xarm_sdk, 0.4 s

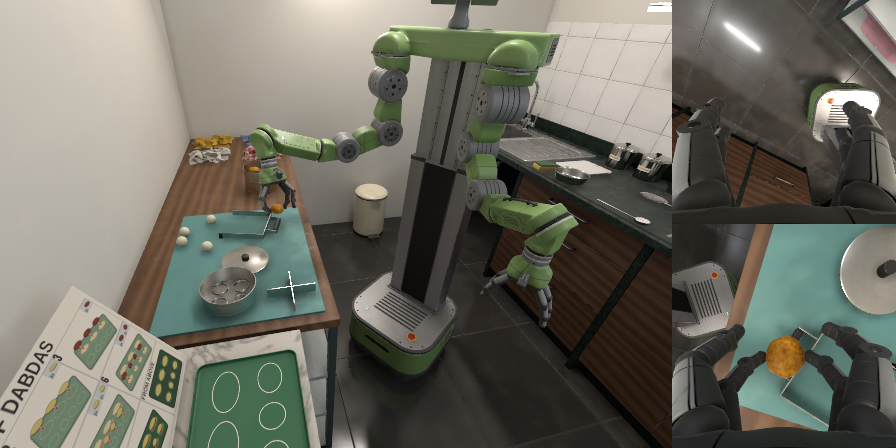R 488 -342 105, 9 36 -93, 97 -25 0, 86, tips 18 -51 147, 18 50 147, -18 32 147, -18 -29 147. L 343 454 83, 0 0 -100, 0 -100 0, 126, tips 18 74 147, 18 -74 147, -18 -74 147, -18 74 147. Base. Camera 1124 503 708, -63 -56 -54, -68 74 3
right.set_servo_cartesian([487.6, -341.6, 105.0, 179.9, -21.9, 75.9])
right.set_gripper_position(578)
right.move_thumb(18.5, -51.4, 146.7)
right.move_index(18.4, 50.4, 146.6)
right.move_middle(-18.4, 31.8, 146.9)
right.move_ring(-18.4, -29.3, 146.9)
left.set_servo_cartesian([343.2, 453.6, 83.1, 179.9, 0.1, 0.0])
left.set_gripper_position(850)
left.move_thumb(18.4, 74.0, 146.6)
left.move_index(18.4, -74.1, 146.5)
left.move_middle(-18.4, -74.1, 146.5)
left.move_ring(-18.4, 74.1, 146.5)
base.move(0.0, 0.0, 0.0)

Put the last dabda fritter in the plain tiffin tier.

right.set_servo_cartesian([452.7, -450.3, 128.2, 180.2, -21.8, 51.6])
right.set_gripper_position(576)
right.move_thumb(18.5, -50.5, 147.1)
right.move_index(18.4, 50.9, 146.6)
right.move_middle(-18.4, 27.9, 146.3)
right.move_ring(-18.4, -25.5, 146.1)
left.set_servo_cartesian([343.4, 453.6, 83.1, 180.0, 0.1, 0.0])
base.move(-0.1, 0.0, 0.0)
